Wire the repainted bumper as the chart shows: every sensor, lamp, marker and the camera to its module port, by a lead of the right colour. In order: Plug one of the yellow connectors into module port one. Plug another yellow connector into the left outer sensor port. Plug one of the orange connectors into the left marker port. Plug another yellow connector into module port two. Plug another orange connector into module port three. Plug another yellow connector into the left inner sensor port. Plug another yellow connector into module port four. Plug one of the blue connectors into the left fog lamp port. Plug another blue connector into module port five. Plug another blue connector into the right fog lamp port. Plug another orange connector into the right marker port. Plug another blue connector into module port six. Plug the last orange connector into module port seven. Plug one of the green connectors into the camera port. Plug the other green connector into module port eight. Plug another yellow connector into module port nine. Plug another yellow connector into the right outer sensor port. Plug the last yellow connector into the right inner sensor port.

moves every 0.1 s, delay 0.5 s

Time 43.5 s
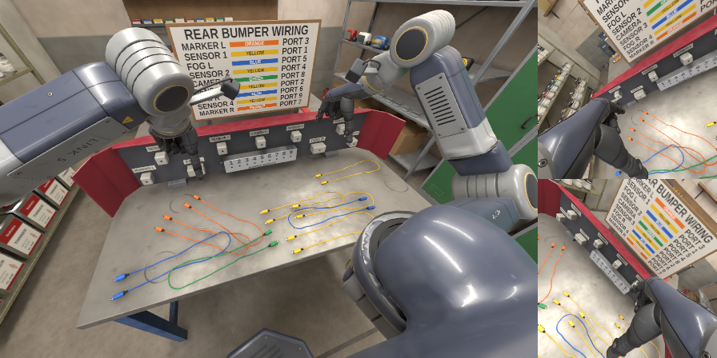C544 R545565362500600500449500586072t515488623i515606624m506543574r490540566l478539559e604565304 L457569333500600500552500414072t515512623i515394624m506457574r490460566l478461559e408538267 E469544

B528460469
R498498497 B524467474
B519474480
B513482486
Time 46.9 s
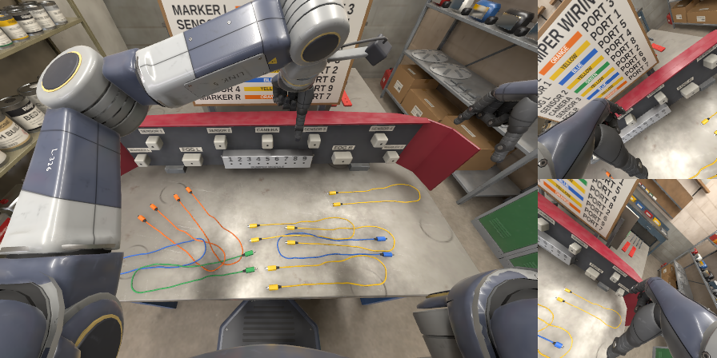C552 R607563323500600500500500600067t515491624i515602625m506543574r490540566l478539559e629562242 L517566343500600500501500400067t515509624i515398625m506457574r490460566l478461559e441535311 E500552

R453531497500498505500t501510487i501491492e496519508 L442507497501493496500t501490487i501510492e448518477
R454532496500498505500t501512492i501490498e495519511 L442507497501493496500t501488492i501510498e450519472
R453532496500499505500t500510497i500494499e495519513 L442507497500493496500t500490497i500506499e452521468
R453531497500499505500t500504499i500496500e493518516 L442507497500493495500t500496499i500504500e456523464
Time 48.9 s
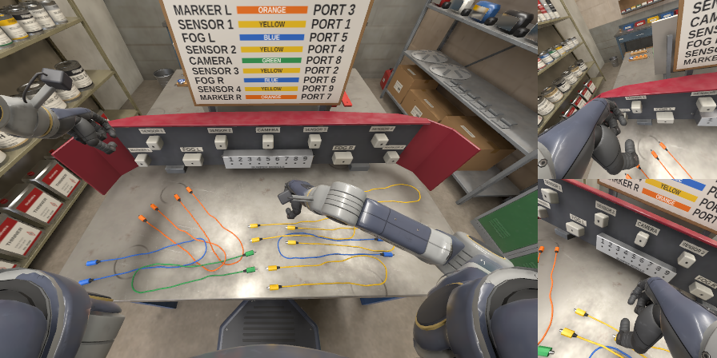C552 R512628319468595496491501600015t517526607i517568608m506543574r490541566l479539560e606603273 L402581339531594516547500412015t517474606i517432607m506457574r490460566l478461559e377576246 E500552

R500514500 L502499499500499500500
R501508499
R501503499
hold
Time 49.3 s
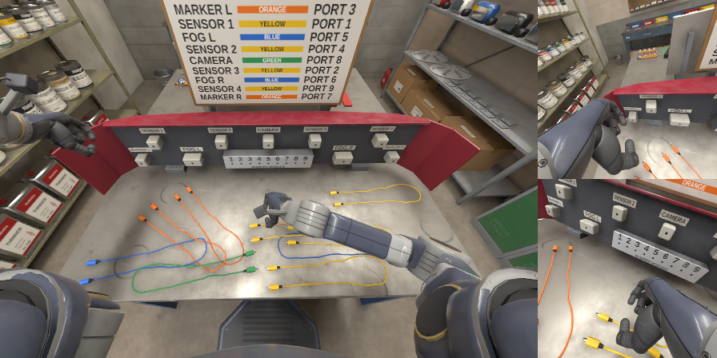C552 R499641318463593495489501599015t517526607i517568608m506543574r490541566l479539560e596612275 L390583338533593519551499414015t517474606i517432607m506457574r490460566l478461559e378580241 E500552

hold
L501499499
hold
R502499499
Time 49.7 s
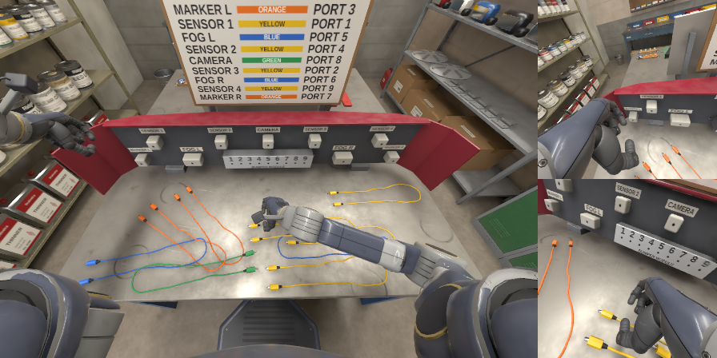C552 R497647318463593496489500599015t517526607i517568608m506543574r490541566l479539560e594614272 L390583338533593519551499414015t517474606i517432607m506457574r490460566l478461559e378579241 E500552

L502498498
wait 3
R497504498
R492511498
R486517497500500501500e490507501
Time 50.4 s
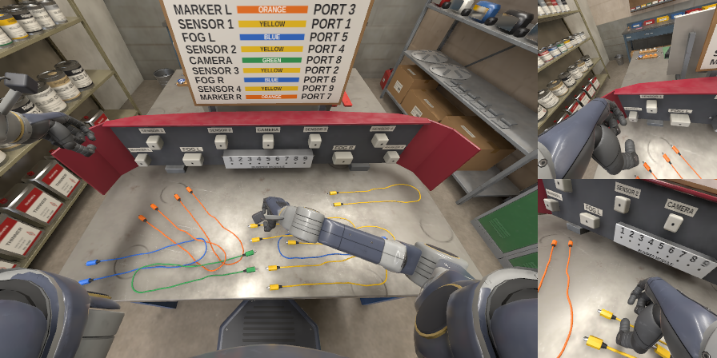C552 R498647318463593496489500599015t517526607i517568608m506543574r490541566l479539560e595614272 L391583338533593519551499414015t517474606i517432607m506457574r490460566l478461559e378579241 E500552

R484521497e488508500
R488521497e490507497
R493518498
R497514499501500500500
R499509499
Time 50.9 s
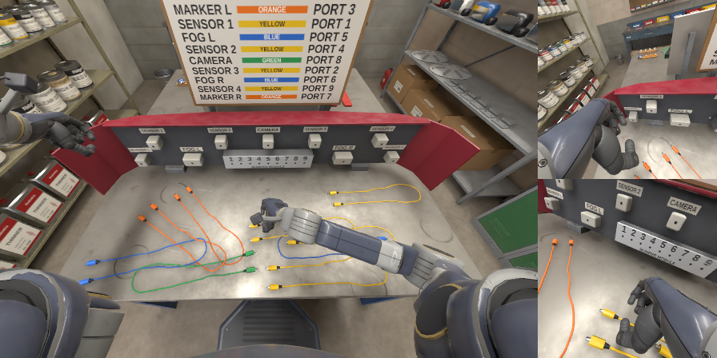C552 R496649318463593496489500599015t517526607i517568608m506543574r490541566l479539560e593615272 L391583338533593519551499414015t517474606i517432607m506457574r490460566l478461559e377579241 E500552

R501504499
hold
R501504500500500500500t500499501
Ri499500500
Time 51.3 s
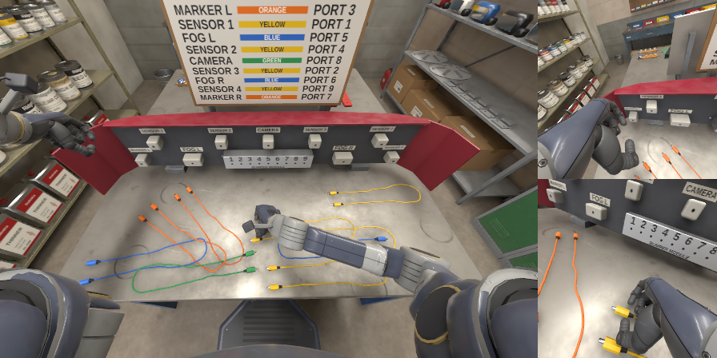C552 R491658317463593495489500599015t517526607i517568608m506543574r490541566l479539560e589618271 L391583338533593519551499414015t517474606i517432607m506457574r490460566l478461559e378579241 E500552

hold
Ri499501500
hold
Rt500502501i500497500
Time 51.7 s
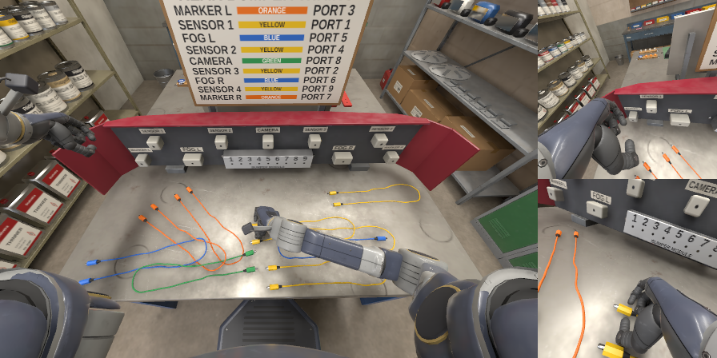C552 R490660317462593496489500599014t517527606i518568608m506543574r490541566l479539560e588619271 L391583338533593519551499414015t517474606i517432607m506457574r490460566l478461559e378580241 E500552

Rt500504501i500496501
Ri500496501
Ri501496501
Rt500502500i501495500
Rt499502500i500495500
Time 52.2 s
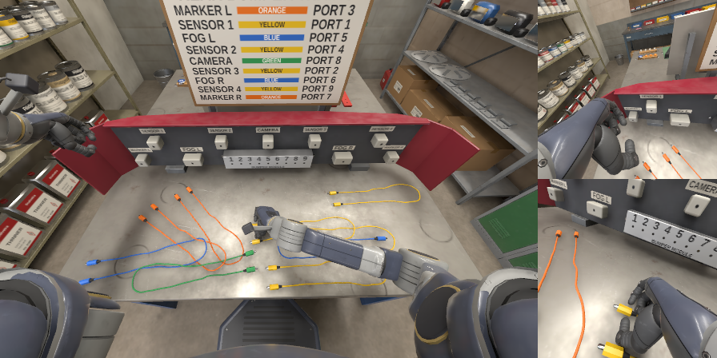C552 R490660317462592496489500599014t517526606i517568607m506543574r490541566l479539560e588619271 L391583338533593519551499414015t517474606i517432607m506457574r490460566l478461559e377580241 E500552

Rt499503500i500495500
Rt499503501i500496501
Rt499500501i500500501
Rt500505498i501495497m500500499r500500499l500500499
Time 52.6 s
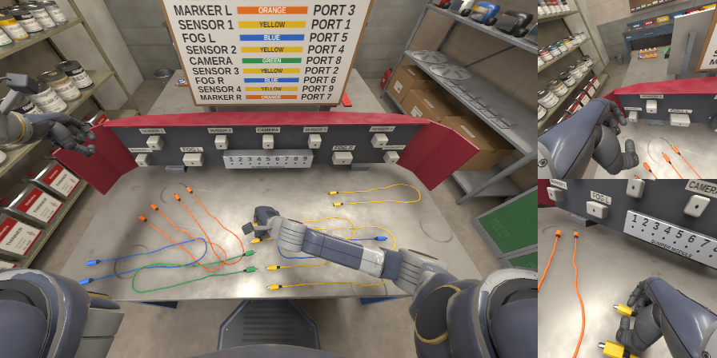C552 R490660317462592496489499599008t518530606i518563608m506543574r490541566l479539560e588619270 L391583338533593519551499414015t517474606i517432607m506457574r490460566l478461559e378579241 E500552

Rt501513493i503488492m500500497r500500497l500500497
Rt502519490i504483489l501500497
Rm500500497r500500497
R502499500t502518491i501482489m500500497r500500497l501501498
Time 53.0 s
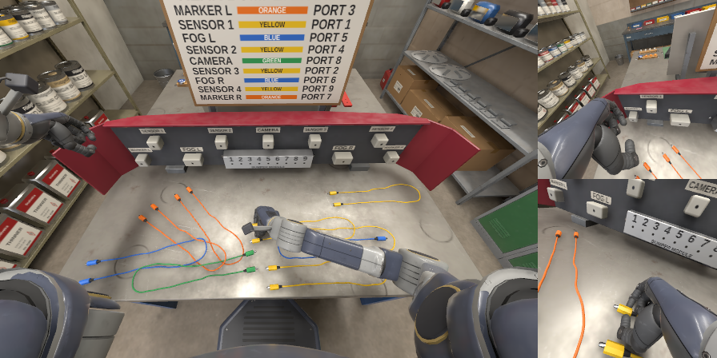C552 R490660317462592496489499599004t518532606i518559608m506543574r490541566l479539560e588619270 L391583338533593519551499414015t517474606i517432607m506457574r490460566l478461559e378580241 E500552

R502495500m500500497l500500498
R501485499i504482490m500500497r500500497l500500498
R501474499t501515493i503485492m500500497l500500498
R501466499t500510495i502489494m500500497r500500497l500501498e499494513
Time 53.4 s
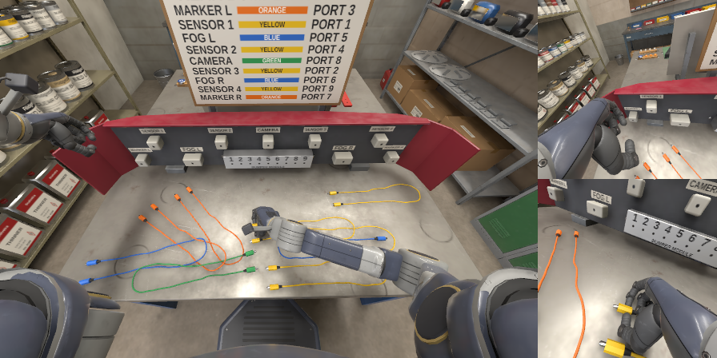C552 R490660317462592496489500599001t518534604i520558606m506543571r490541563l479539557e588619270 L391583338533593519551499414015t517474606i517432607m506457574r490460566l478461559e378579241 E500552

R500462499t501507497i502492496m500500497l500501498e497493516
R500468499i502491495r500501497l500501498e496494514
R501478499m500501498
R501488499r499501499l500501499
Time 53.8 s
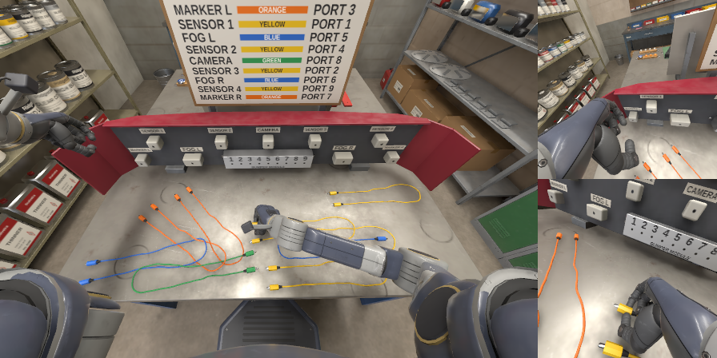C552 R490656317463593496489500599001t518534605i518557607m506543567r490540560l479540554e588619271 L391583338533593519551499414015t517474606i517432607m506457574r490460566l478461559e378579241 E500552

Rm500502499r499502499
hold
hold
hold
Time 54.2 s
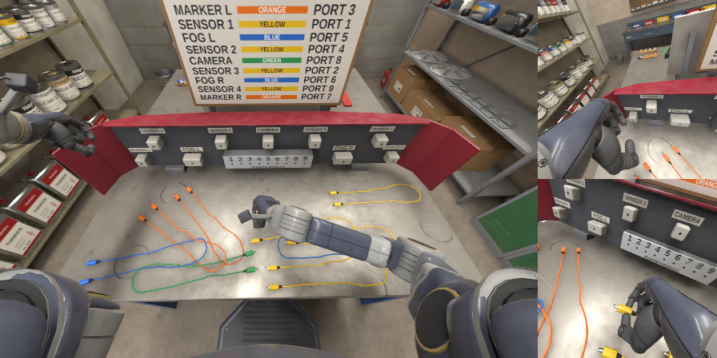C552 R490642317463593496489500599002t518534606i519558608m506543564r491541557l479541552e587616276 L391583338533593519551499414015t517474606i517432607m506457574r490460566l478461559e378579241 E500552

hold
R504493499
R508485499
R513474499500500501500
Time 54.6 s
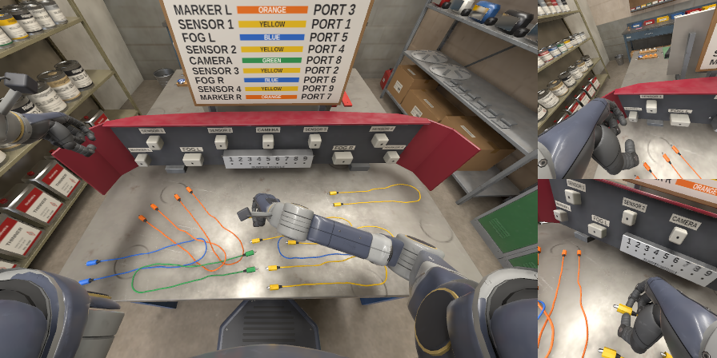C552 R490640317462593496489500599003t518534606i519558608m506545562r490543556l478542551e587616277 L391583338533593519551499414015t517474606i517432607m506457574r490460566l478461559e378579241 E500552

R518464498e511488508
R522455497500500501500e512483512
R524450498t501509495i502490494e512482514
R525449498499500501500t501511494i502488493e511480515
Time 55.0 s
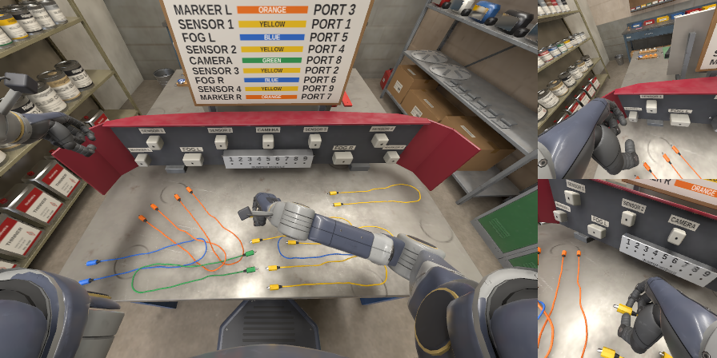C552 R491638317463593496489500599003t518534606i519558608m506546562r490543556l478542551e587615277 L391583338533593519551499414015t517474606i517432607m506457574r490460566l478461559e378579241 E500552

R525449497499500502500t501513493i502486491e511477514
R526448497500500504500t502515492i502485490e513477511
R527447497500500506500t502517491i502483489e514478507
R527445497500501509500t503518489i504482488
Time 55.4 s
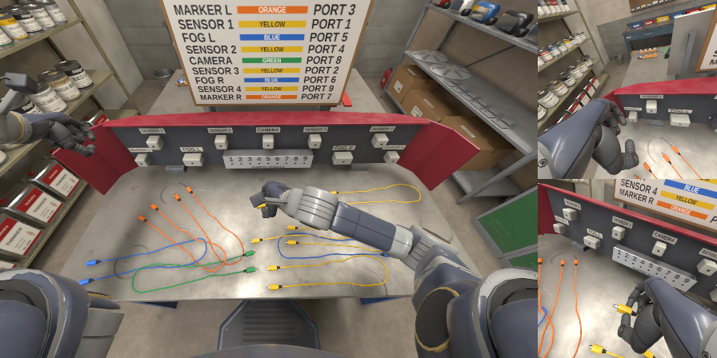C552 R499621316461592496489499599003t518534606i519558608m506546562r490543556l478542551e591611280 L391583338533593519551499414015t517474606i517432607m506457574r490460566l478461559e378579241 E500552

R528443498500502511500
R529443497500503513500
R529443497500503514500e515483497
R529443498499503514500e516480497
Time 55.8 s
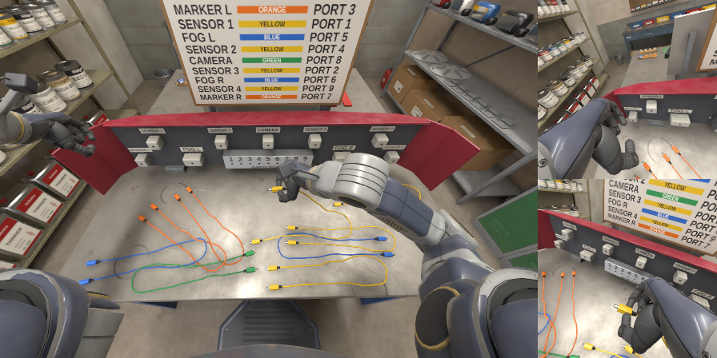C552 R510599316457590496490499599002t518534606i518557607m506546562r490543556l478542551e597601286 L391583338533593519551499414015t517474606i517432607m506457574r490460566l478461559e378579241 E500552

R529443498499503515500e523474490
R528443497500503515500e522474489
R528443497501503515500e515478493
R525443497502502516500
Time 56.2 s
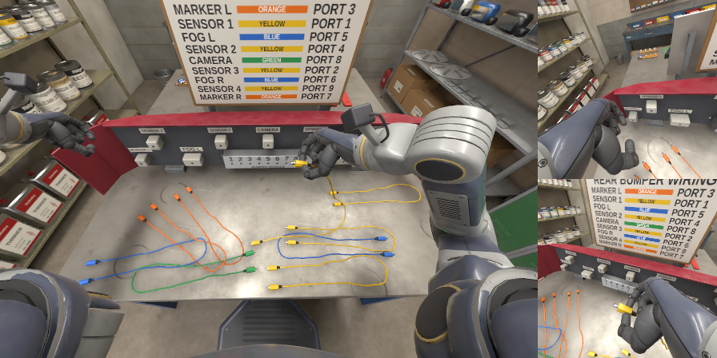C552 R521574315442582499494497600002t519535605i519557607m506546562r490543556l478542551e602594286 L391582338533593519551499414015t517474606i517432607m506457574r490460566l478461559e377579241 E500552

R521444497503501518500
R515445498506499522500
R510446498508498525500
R507447498510497526500
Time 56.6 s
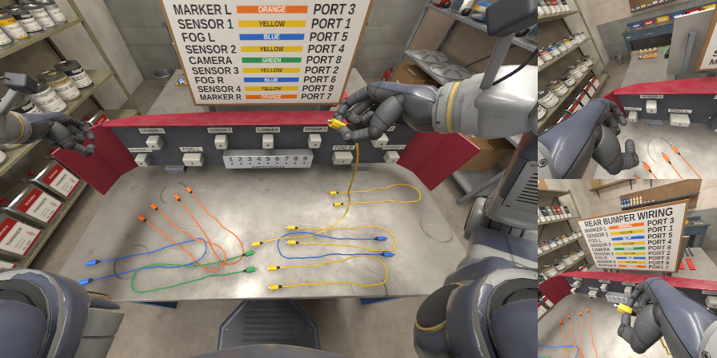C552 R532549314427568502499496600002t519535605i519557607m506546562r490543556l478542551e611583283 L391582338533593519551499414015t517474606i517432607m506457574r490460566l478461559e377579241 E500552

R504447499511497527500
R503447499511497528500e486508512
R502448499510497527500
R502453499509498523500
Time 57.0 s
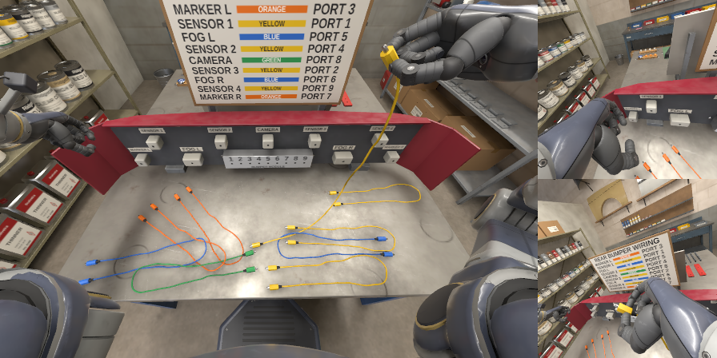C552 R540524314410543506502490599002t519535605i519557607m506546562r490543556l478542551e613578284 L391582338533593519551499414015t517474606i517432607m506457574r490460566l478461559e377579241 E500552

R501458499507499519500
R500464499505499513500
R500469499503499508500
R501473499501499505500t501516491i503483489
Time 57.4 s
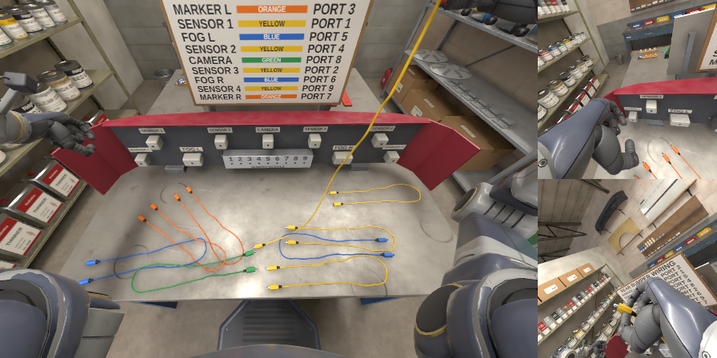C552 R541499313400504505504475597002t519535605i519557607m506546562r490543556l478542551e608580288 L391582338532593519551499414015t517474606i517432607m506457574r490460566l478461559e377579241 E500552

R501478499500499503500t501512494i503487492m500500499r500501499l500501499
R501484499500499502500t500507496i501491495
R500490498500500502500t501507497
R500495498
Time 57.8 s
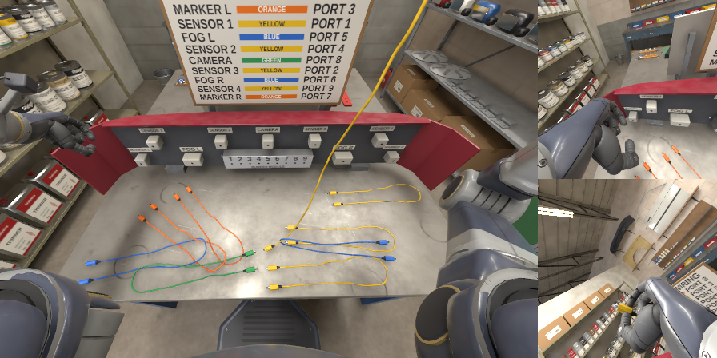C552 R541481313402480502508468594002t519535605i519557607m506546562r490543556l478542551e603577294 L391582338533593519551499414015t517474606i517432607m506457574r490460566l478461559e377579241 E500552

Ri502491495m500500501l500499501
R501500499
hold
hold
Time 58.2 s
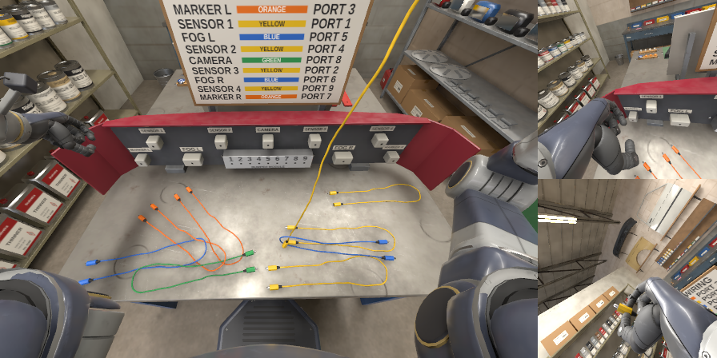C552 R542472313403477501508468595003t519534606i518558607m506546562r490543555l478543550e603570297 L391582338533593519551499414015t517474606i517432607m506457574r490460566l478461559e377579241 E500552

hold
R501500498
R500500497
hold
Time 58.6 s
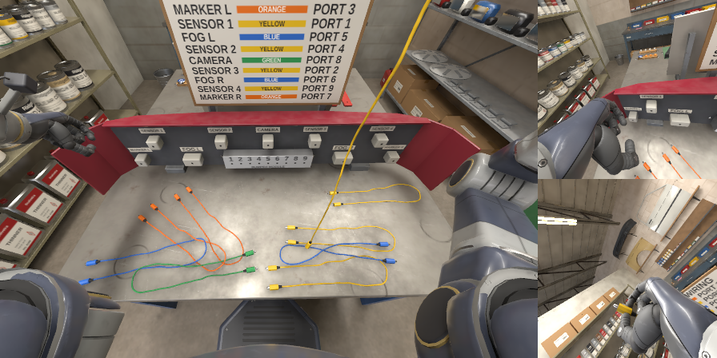C552 R541471313403476501509469595003t519534606i519558608m506546562r490544555l478542551e602569297 L391582338533593519551499414015t517474606i517432607m506457574r490460566l478461559e377579241 E500552

R501500498
hold
hold
hold
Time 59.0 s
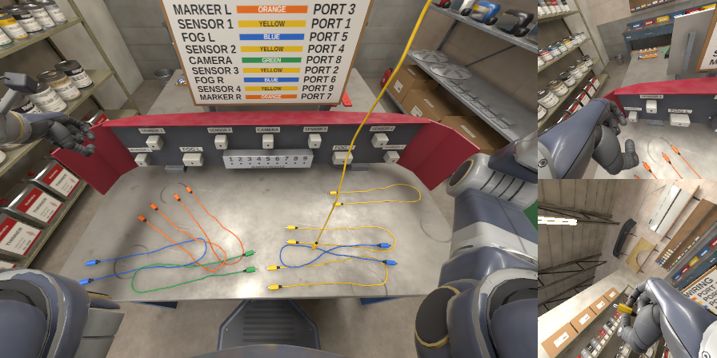C552 R541471313403476501509469595003t519534606i519558608m506546563r490544555l477542551e602569297 L391582338533593519551499414015t517474606i517432607m506457574r490460566l478461559e377579241 E500552

hold
hold
hold
hold
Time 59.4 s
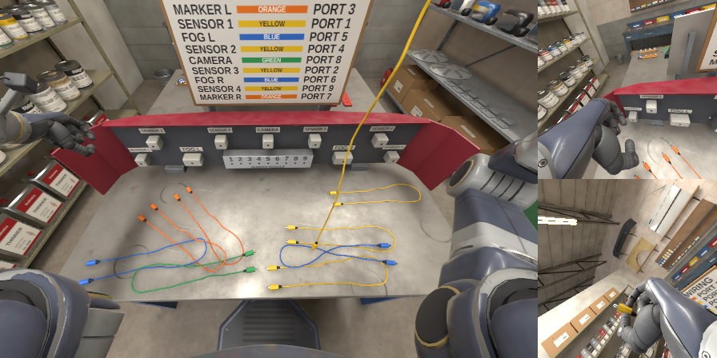C552 R541471313403476501509469595003t519534606i519558608m506546563r490544555l477542551e603569297 L391582338533593519551499414015t517474606i517432607m506457574r490460566l478461559e377579241 E500552

hold
R488481505500498500500
R474462512501497500500
R468455514501497500500e484454513
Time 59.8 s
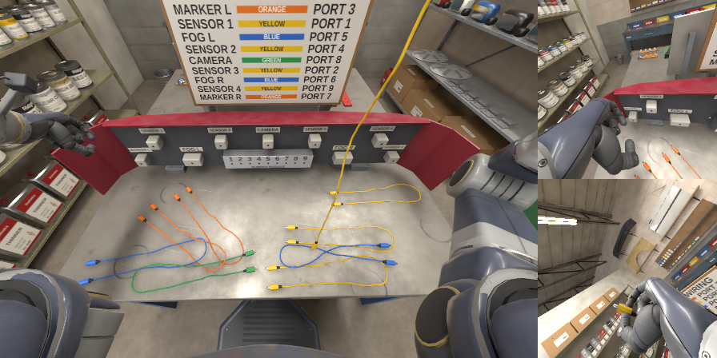C552 R541471313403476501509469595003t519534606i519558608m506546563r490544555l477542551e603569297 L391582338533593519551499414015t517474606i517432607m506457574r490460566l478461559e377579241 E500552

R468460514500497500500t501510494i502490494r500500501l501500500
R470475514500497501500t501513493i502488493
R471491514500497501500t501514492i502486492
R472499514500497501500t501516491i502484490
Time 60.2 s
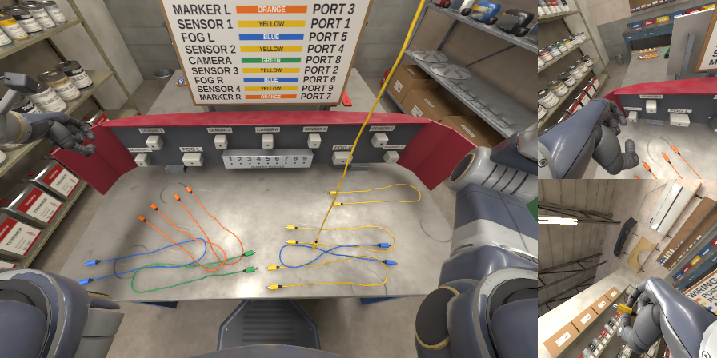C552 R538466315403476499507469595003t519534606i519558608m506546563r490544555l477542551e601566299 L390582338532593519551500414015t517474606i517432607m506457574r490460566l478461559e377579241 E500552

R471500514500497501500t501512494i502488494r500500499
R470500514500497501500t501508496i501492496m500500499e481499509
R470500514500497500500e481498508
R471500513500497500500e480500508
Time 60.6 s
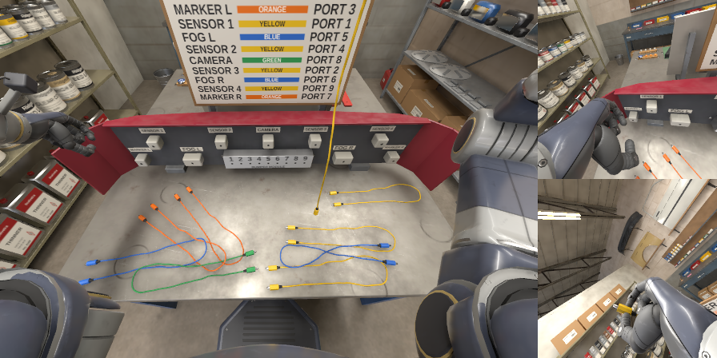C552 R524452321403476494502468595003t519534606i519558607m506546563r490543556l478542551e594550304 L391582338533593519551499414015t517474606i517432607m506457574r490460566l478461559e378579241 E500552

R471504513500497500500m500500501e479503508
R471517514500497500500e483512507
R472530515500497501500
R472536515500497501500
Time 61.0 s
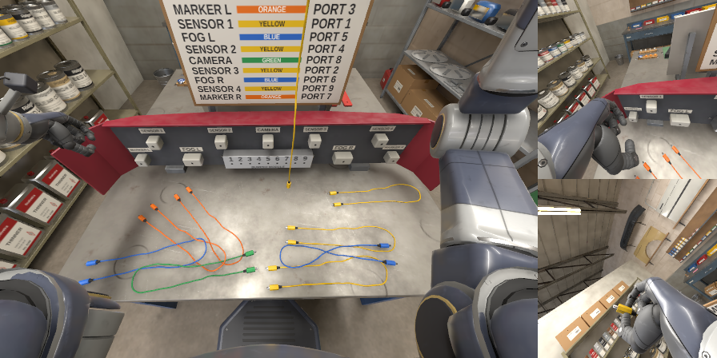C552 R510453328404475489497468595003t518534606i519558608m506546562r490543555l478542551e585549308 L391583338533593519551499414015t517474606i517432607m506457574r490460566l478461559e377579241 E500552

R474535512500497500500
R488525501
R506514488500499499500
R521513473500500498500e523512493
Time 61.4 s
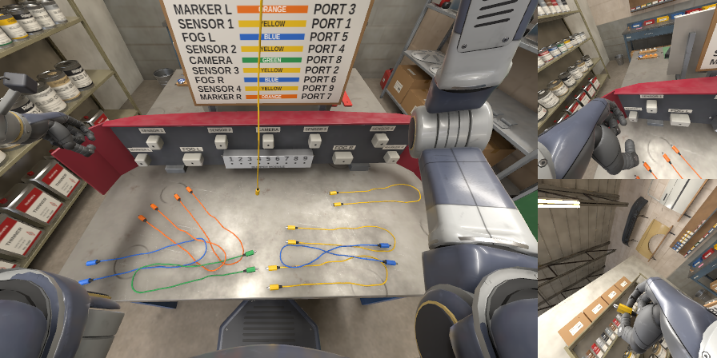C552 R497457335404476484493468594003t519534606i518558608m506546563r490543555l478542551e577550312 L391582338533593519551499414015t517474606i517432607m506457574r490460566l478461559e378579241 E500552

R529518463499500497500
R527524459499499494500i502490495
R518528461499498491500t501511494i502489493
R499534469499496486500t501513493i503487492
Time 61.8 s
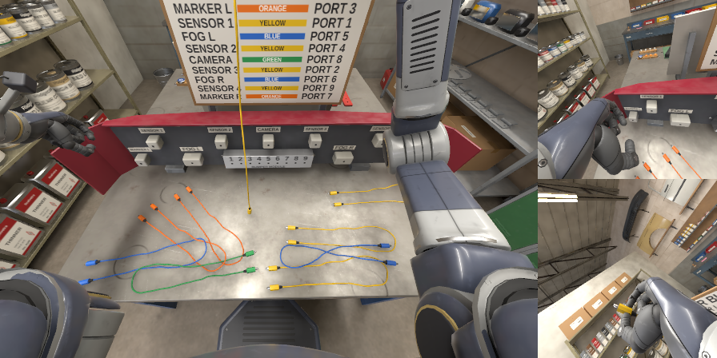C552 R488470338405475481490468594003t519534606i518558608m506546563r490543555l478542551e571562313 L391582338533593519551499414015t517474606i517432607m506457574r490460566l478461559e378579240 E500552

R480538476499495481500t501515492i503485491
R467541482499494477500t502517490i504484490e503488501
R460543485499494476500t502519489i504482489e497482504
R458544487499494476500
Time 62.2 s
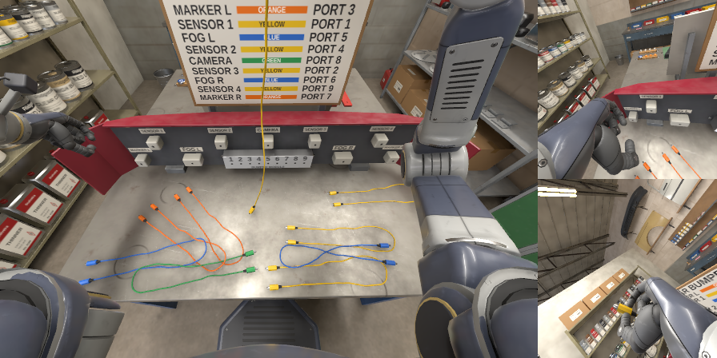C552 R499480323404481481487470595003t519534606i518558608m506546563r490543555l478542551e582569310 L391582338532593519551500414015t517474606i517432607m506457574r490460566l478461559e377579241 E500552

R462541489499495477500
R477524493500497485500i504482488
hold
R502500499t502517490i504484489
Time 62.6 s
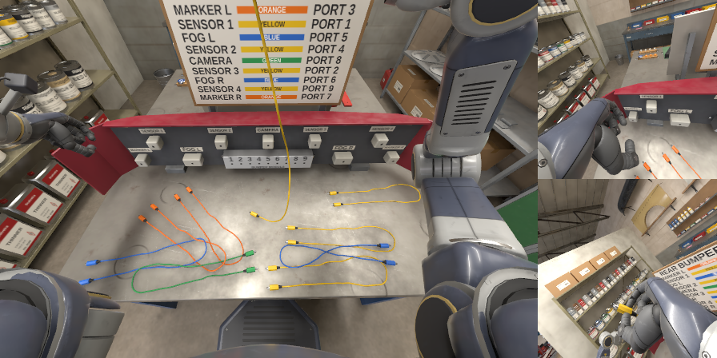C552 R489498313404509474473478594002t518534606i518557607m506546563r490543555l478542551e586568308 L391583338533593519551499414015t517474606i517432607m506457574r490460566l478461559e378579241 E500552

Rt502513493i503488493m500500499
Rt501508496i502492496l500501499
R499503499500501499500
R487520502500502492500
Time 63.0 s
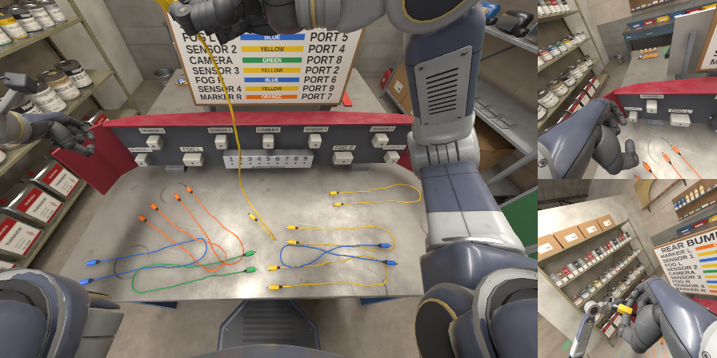C552 R476513310411533468462487592002t518534606i518557607m506546563r490543555l478542551e581560310 L391583338533593519551499414015t517474606i517432607m506457574r490460566l478461559e378579241 E500552

R475538507500505484500i501491495l500499501e491484503
R473548515500509481500e491481503
R477551521500512482500t501510495i501489494m500500501r500500501
R480551524500515483500t501512493i502488492l501500500
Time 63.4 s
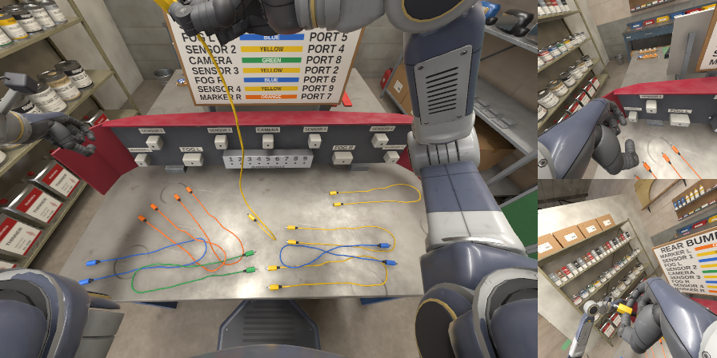C552 R476513310411533468463488592003t519534606i519558608m506546562r490543555l478542550e581560310 L391582338532593519551499414015t517474606i517432607m506457574r490460566l478461559e377579241 E500552

R482550523500516484500t501514492i503486491
R487547519498518485500t502516491i504484490e478483503
R494544515495521487500t502518490i504483489
R502539509492523489500t502519489i504482488
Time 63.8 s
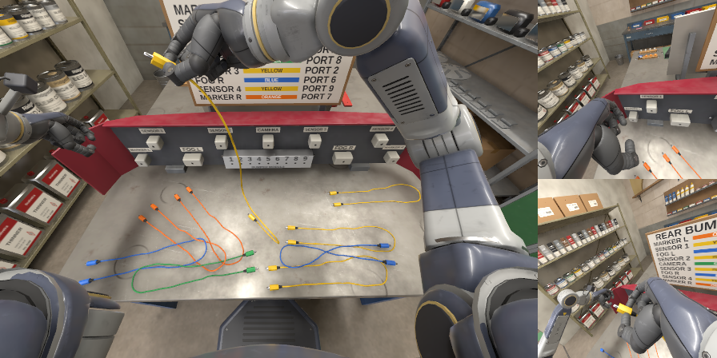C552 R466531315418553476470496595003t519534606i518558608m506546562r490543555l477542551e578555312 L391583338533593519551499414015t517474606i517432607m506457574r490460566l478461559e378579241 E500552

R507537505490525490500
R510536504489527492500e476496502
R511536505488527494500e475499501
R510538505486527495500e478508502
